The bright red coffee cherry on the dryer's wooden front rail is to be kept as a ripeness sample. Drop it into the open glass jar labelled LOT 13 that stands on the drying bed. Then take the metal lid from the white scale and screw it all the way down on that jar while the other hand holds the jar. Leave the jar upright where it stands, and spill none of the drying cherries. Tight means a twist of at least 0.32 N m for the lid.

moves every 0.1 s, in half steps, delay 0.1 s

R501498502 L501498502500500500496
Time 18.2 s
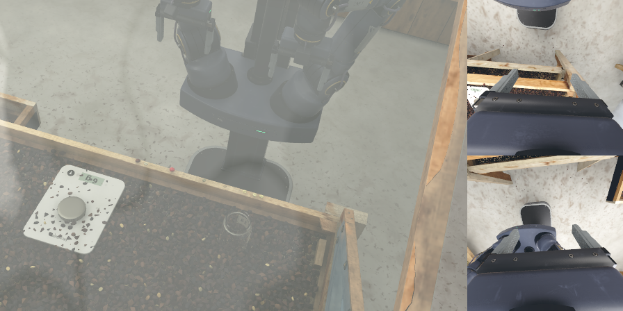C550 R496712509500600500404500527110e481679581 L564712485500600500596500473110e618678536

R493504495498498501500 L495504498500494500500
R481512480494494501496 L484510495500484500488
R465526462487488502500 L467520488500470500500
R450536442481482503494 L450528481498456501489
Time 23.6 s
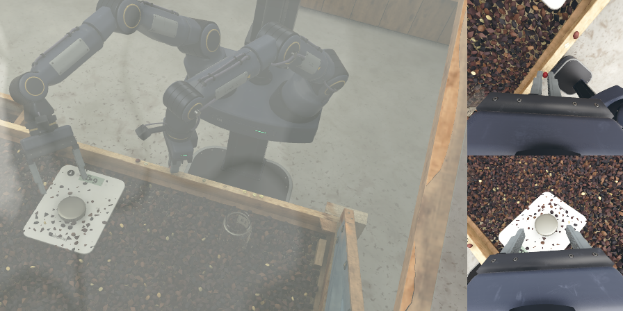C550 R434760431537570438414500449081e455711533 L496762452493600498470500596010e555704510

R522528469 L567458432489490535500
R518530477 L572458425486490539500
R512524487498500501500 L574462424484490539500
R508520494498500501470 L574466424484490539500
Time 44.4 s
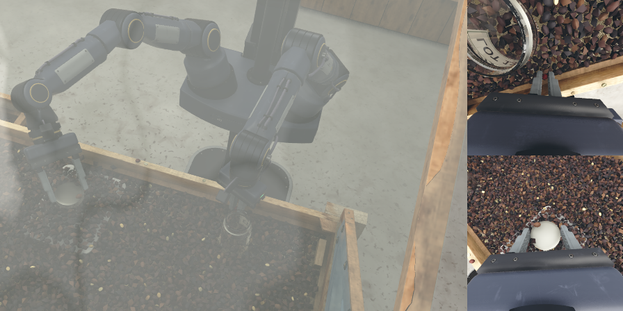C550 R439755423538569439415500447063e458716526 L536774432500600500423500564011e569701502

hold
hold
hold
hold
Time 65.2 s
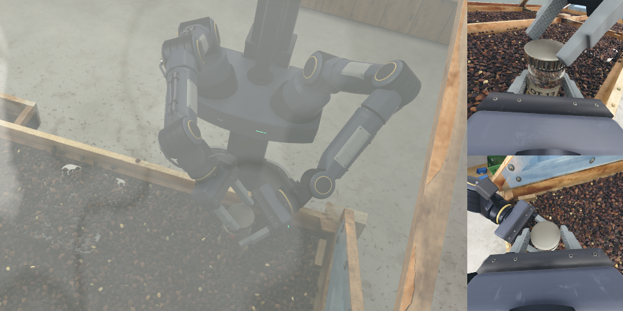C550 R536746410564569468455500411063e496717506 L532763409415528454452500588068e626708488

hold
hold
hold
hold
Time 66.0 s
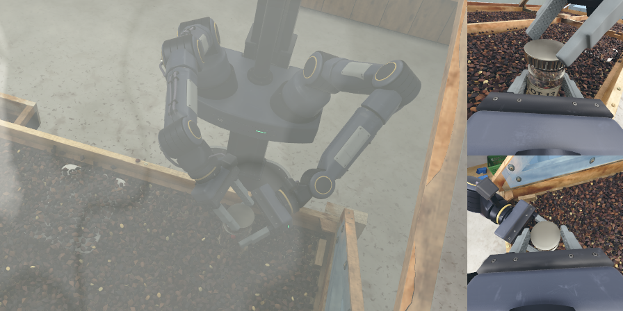C550 R536746410564569468455500411063e496717506 L532763409415528454452500588068e626708488

hold
hold
hold
hold
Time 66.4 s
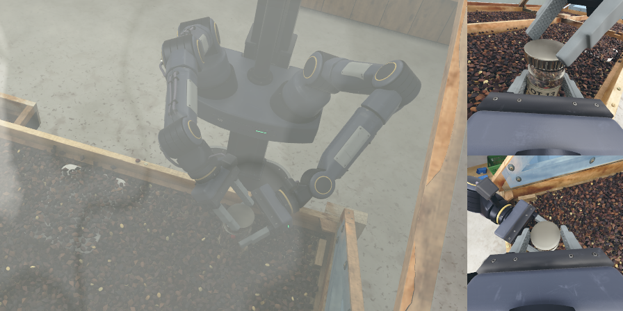C550 R536746410564569468455500411063e496717506 L532763409415528454452500588068e626708488

hold
hold
hold
hold
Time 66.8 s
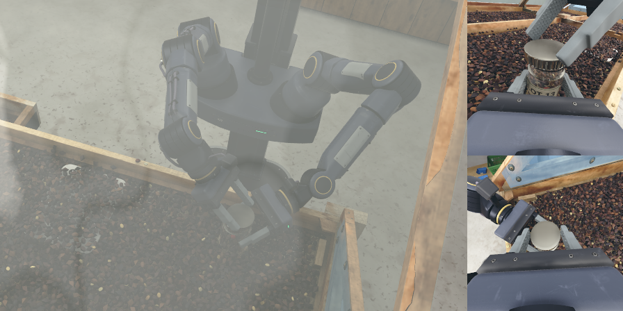C550 R536746410564569468455500411063e496717506 L532763409415528454452500588068e626708488

hold
hold
hold
hold
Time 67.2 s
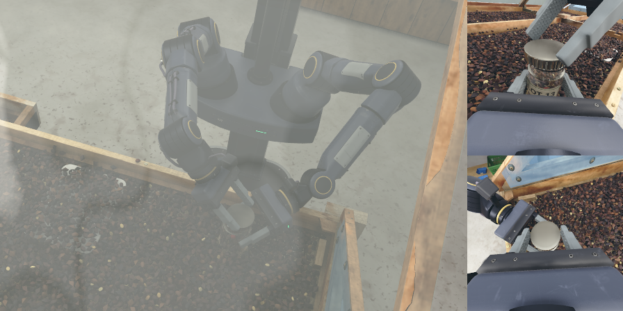C550 R536746410564569468455500411063e496717506 L532763409415528454452500588068e626708488

hold
hold
hold
hold
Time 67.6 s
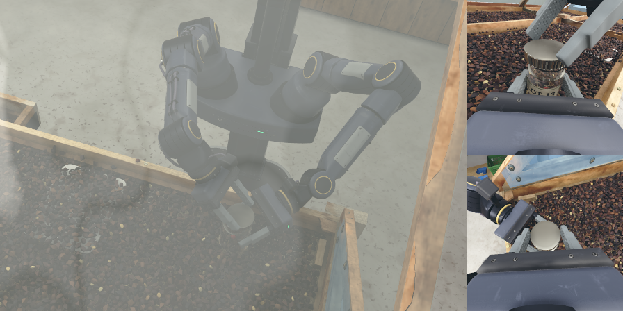C550 R536746410564569468455500411063e496717506 L532763409415528454452500588068e626708488

hold
hold
hold
hold
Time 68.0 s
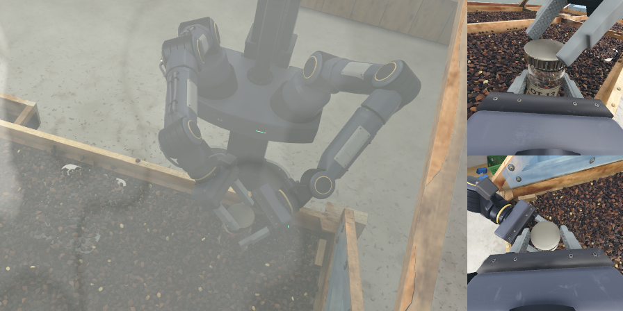C550 R536746410564569468455500411063e496717506 L532763409415528454452500588068e626708488

hold
hold
hold
hold
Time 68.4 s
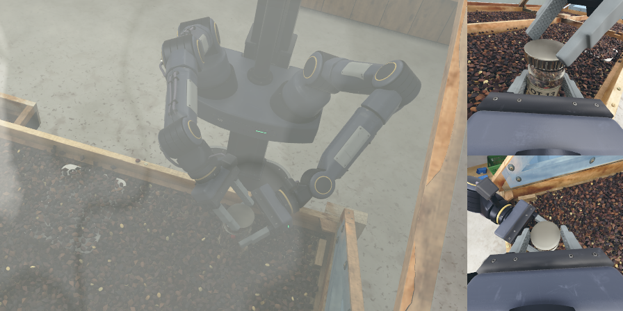C550 R536746410564569468455500411063e496717506 L532763409415528454452500588068e626708488

hold
hold
hold
hold
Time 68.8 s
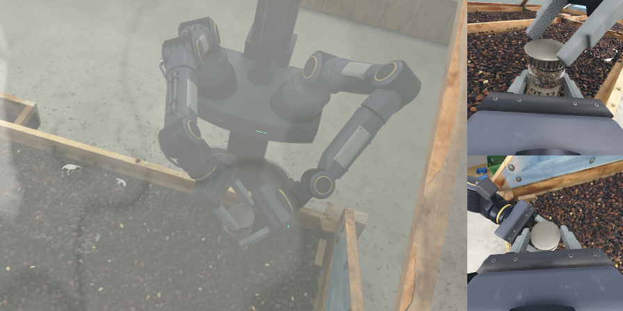C550 R536746410564569468455500411063e496717506 L532763409415528454452500588068e626708488

R497504504
R494510505
R494512505
R498512505
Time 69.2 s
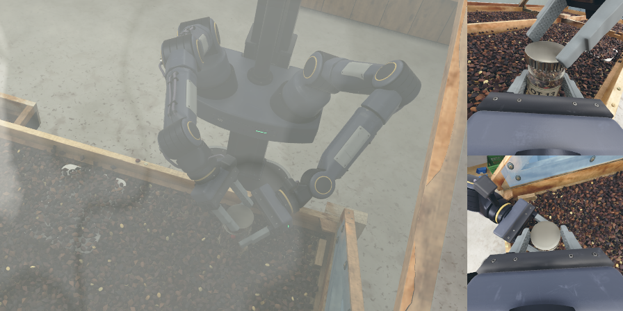C550 R536748410564569468455500411063e496717507 L532763409415528454452500588068e626708488

R500514504
R499512503
R497506504
hold
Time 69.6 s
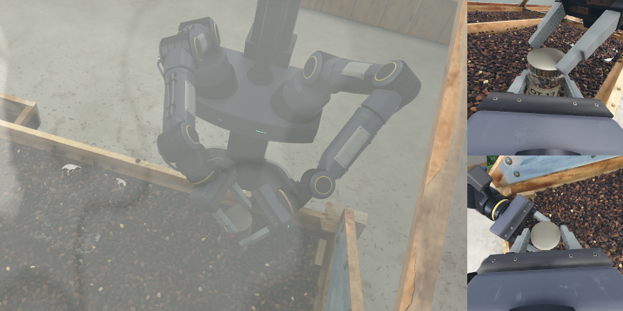C550 R535751410565569468455500411063e495716507 L532763409415528454452499588068e626708488

hold
R499502503
hold
hold
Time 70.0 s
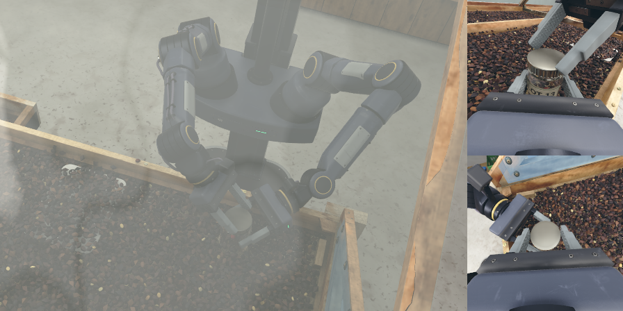C550 R535751410565569468455500411063e495716507 L532763409415528454452499588067e626708488

hold
R499502503501518502500
R498502501501536502500
R498502501500554500500
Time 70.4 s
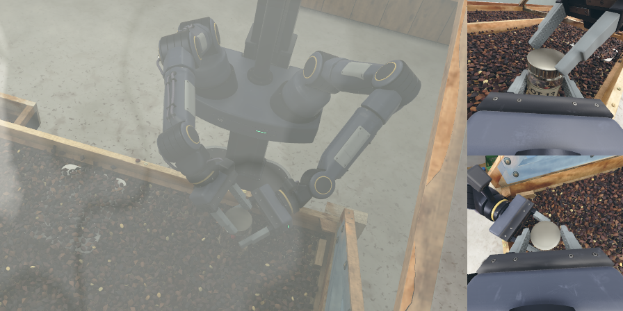C550 R535751410563569465451500413063e494713509 L532763409415528455452499588067e626708488

R496502500500564500500
R496504500501574502500
R496504500501576502500
R496504500500574500500
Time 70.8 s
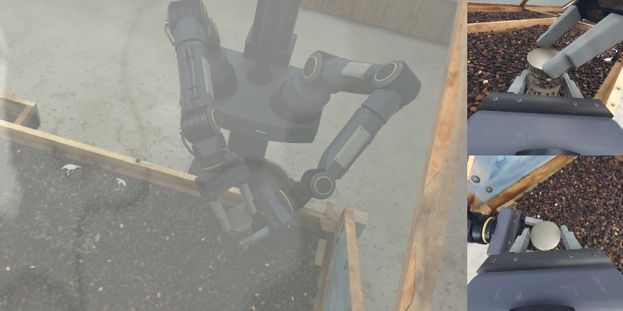C550 R535751409541569441417500444063e500698521 L532763409415527455453500588067e626709488

R495504503502568499500e621492526
R495502503502558499500
R497502504500544500500
R499502503500526500500
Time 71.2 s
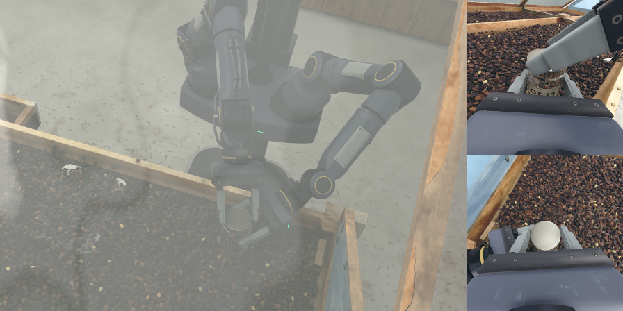C550 R534751409507569428400500490063e523694528 L532763409415528455453500588067e626709488

R500502504502510499512
hold
hold
hold
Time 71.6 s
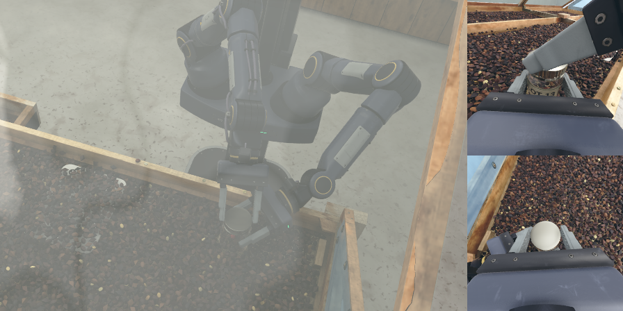C550 R533751409499569428400501502066e530695529 L531763409415528455453500588067e626708488

R501498502501494502500
R501500502501476502500
R501502502500454500500
R502502504499432498500
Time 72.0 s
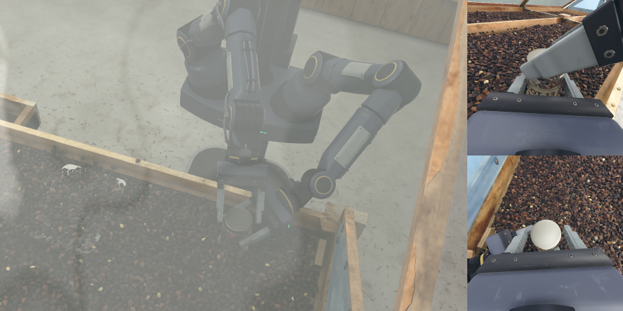C550 R534752409504570429400499494075e526695528 L532763409415528454452500588067e626708488

R505500504500416500500
R505496504500408500500
R505498504499406498500
R503498505499418498500
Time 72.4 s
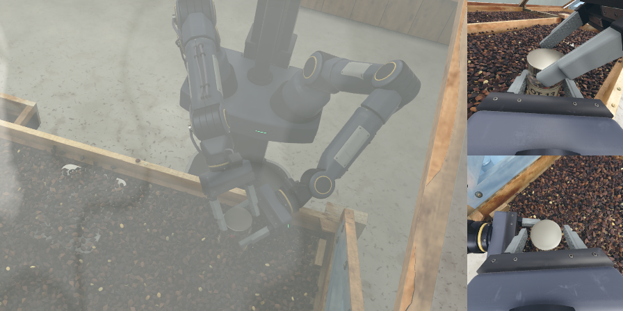C550 R535752409541570442419499442075e500699520 L531763409415528454452500588067e626708488

R501498506499438498476
R502498508499462498500
hold
hold
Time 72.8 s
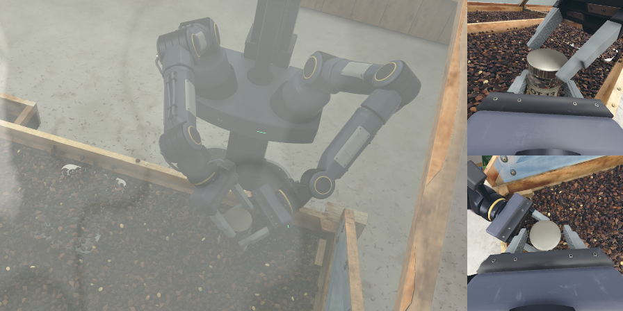C550 R536752410564570467454500411075e494715508 L531763409415528454452500588067e626708488

R500498504500500500500
hold
R499500503500502500500
R499500503500516500500
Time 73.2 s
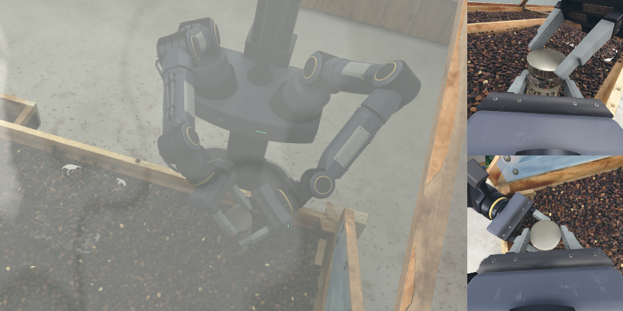C550 R536752410564569467455500411063e493716508 L531763409415528454452500588067e626708488

R498498501500532500500
R498498501500550500500e515434546
R497500499502564499500
R496500500502572499500
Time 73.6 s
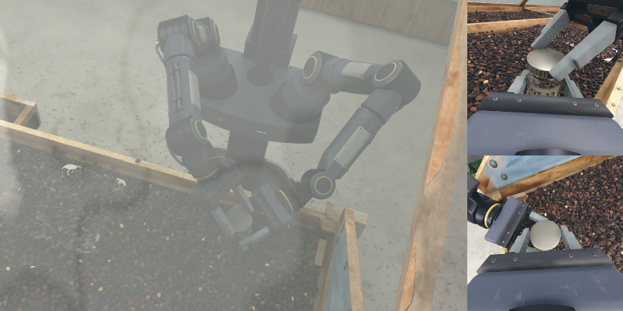C550 R536752409555569454436500423063e494706515 L532763409415528454453500588067e626709488

R494500501500574500500
R494500501500574500500
R496500500502568499500
R496500500500560500500
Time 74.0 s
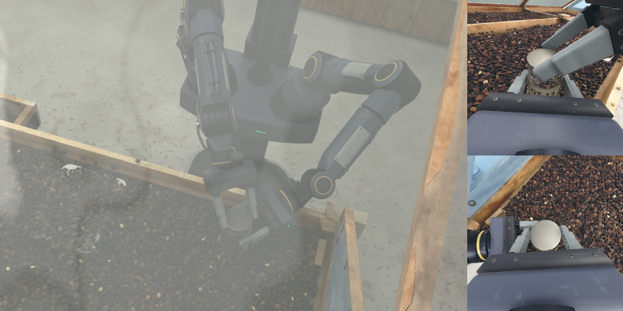C550 R535752409524569432406500467063e510694525 L532763409415527454453500588067e627709488

R496500502500546500500
R497498504500526500500
R499498503500510500512
hold
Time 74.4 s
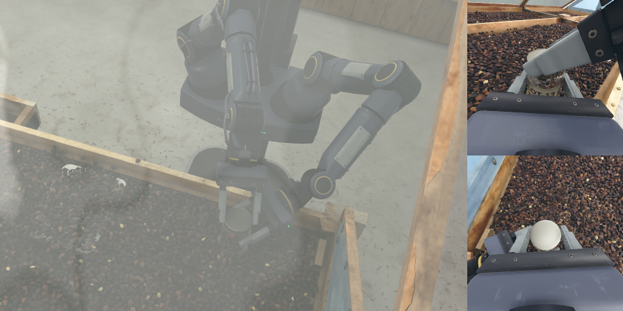C550 R534752409499570428400500501063e529696528 L532763409415527455453500588067e626709488

hold
hold
hold
hold
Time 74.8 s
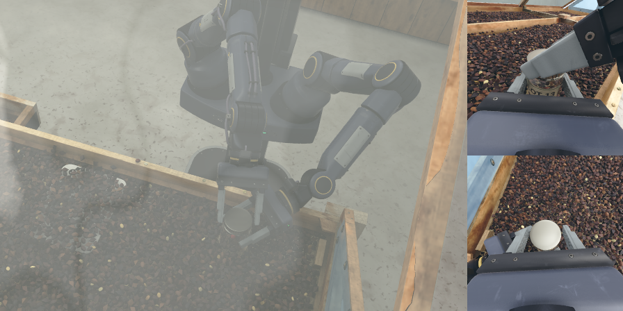C550 R534752409499570428400500502075e529696528 L532763409415528454452500588067e626709488

R499498503500498500500
R499500503500478500500
R500500504500456500500
R500500504500434500500
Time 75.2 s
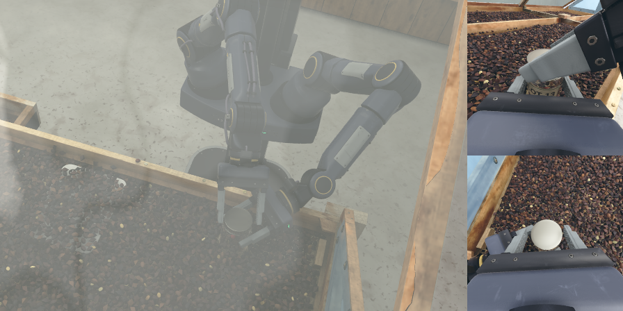C550 R535753409503570428400500495075e526695528 L532763409415528454452500588067e626709488

R505498504500420500500e367522460
R502496504499410498500
R505496506499406498500
R501496506499418498500
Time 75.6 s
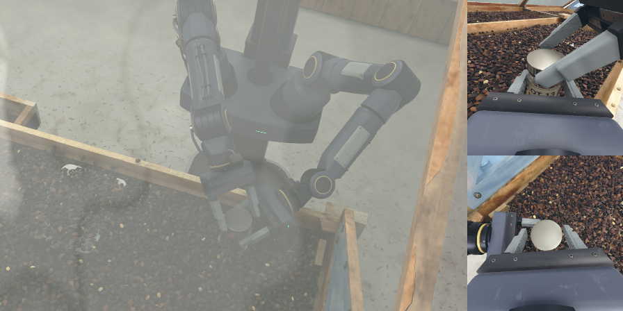C550 R535753409540570441418499443075e500699520 L532763409415528454452500588067e626709488

R501496506499434498476
R501498506499460498500
R501500506500484500500
hold
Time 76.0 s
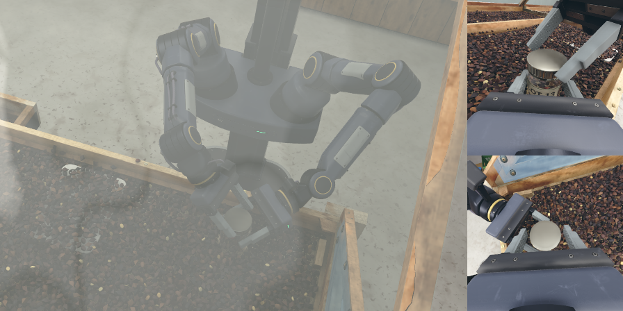C550 R536752409564570466454500411072e493716508 L531763409415528454452500588067e626708488

hold
R499500503
hold
R499500503500514500500
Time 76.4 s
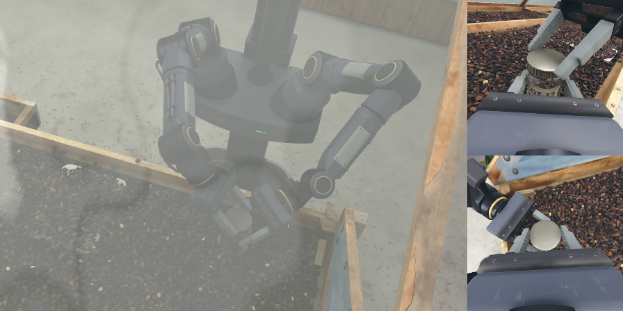C550 R536752410564570467455500411063e494716507 L531763409415528454452499588067e626709488

R498498501500532500500
R498498501500550500500
R496500500502562499500e529430553
R496500500502570499500
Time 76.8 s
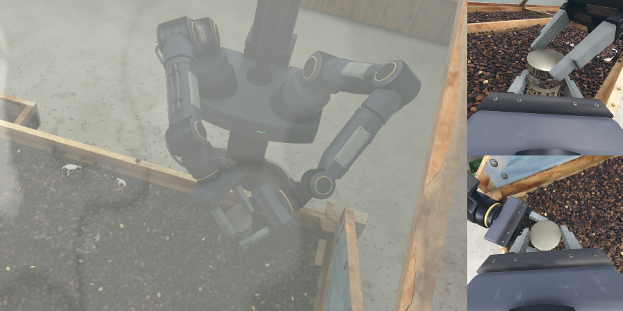C550 R536752409556570455437500422063e493707514 L532763409415528455453500588067e626709488

R496502500500576500500
R496502500500576500500
R494500501500570500500
R496500500500562500500
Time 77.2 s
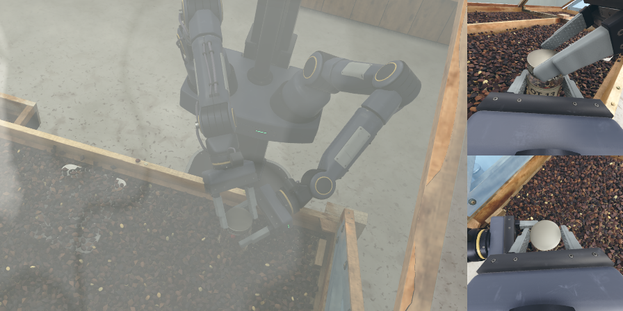C550 R535752409525570433406500465063e509695525 L532763409415527455453500588067e627709488

R497500504500548500500
R498498505499530498500
R500498504501516497500
hold
